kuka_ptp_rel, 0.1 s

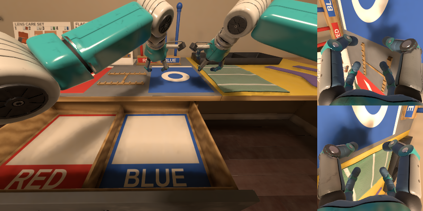R joints 51 34 -40 91 23 -74 94, 646 -205 924, 73 -1 -69, 49 -69 53, 61, tips 0 -37 123, 38 0 123, 0 37 123, -37 0 123. L joints 57 -2 -30 67 -3 -79 91, 646 9 922, 72 0 -70, -49 -71 -51, 62, tips 0 38 123, 37 0 123, 0 -37 123, -37 0 123. Torso joints 437. Base. Head 0 36. Camera 165 0 1045, 81 0 -59, 0 -100 0

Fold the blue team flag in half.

R: PTP_REL {A1 -0.60, A2 -0.78, A3 1.34, A4 0.15, A5 -0.81, A6 -0.48, A7 -1.05}
R: GRIP(61.5)
L: PTP_REL {A1 0.04, A2 0.05, A3 0.04, A4 0.31, A5 -0.07, A6 -0.19, A7 -0.04}
L: GRIP(61.9)
SET_torso({t1 -8.1})
